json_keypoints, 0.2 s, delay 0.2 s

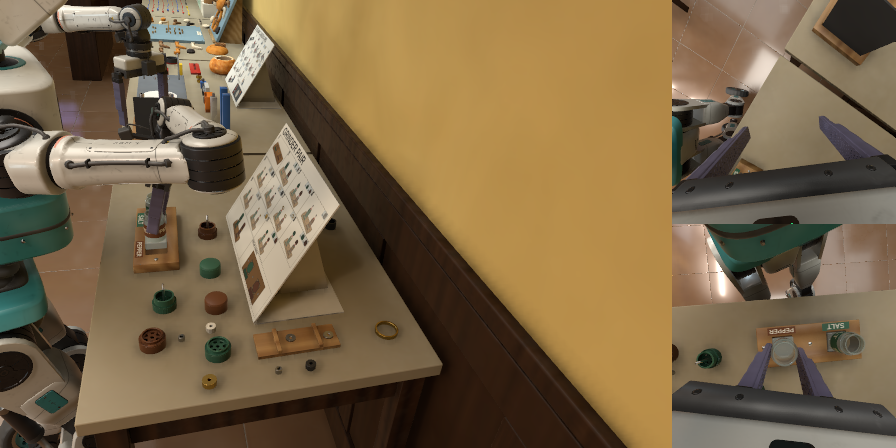R 294 -118 95, -17 12 -98, 55 83 0, 45. L 420 300 183, 0 0 -100, 93 37 0, 128. Base. Camera -9 -1070 693, 56 65 -51, 79 -60 11
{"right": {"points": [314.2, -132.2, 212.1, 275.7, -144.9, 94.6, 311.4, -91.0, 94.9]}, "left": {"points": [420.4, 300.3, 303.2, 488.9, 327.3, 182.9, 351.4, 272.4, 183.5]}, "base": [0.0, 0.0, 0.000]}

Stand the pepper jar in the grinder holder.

{"right": {"points": [313.3, -132.5, 207.7, 276.4, -142.8, 90.2, 308.9, -93.7, 90.5]}}
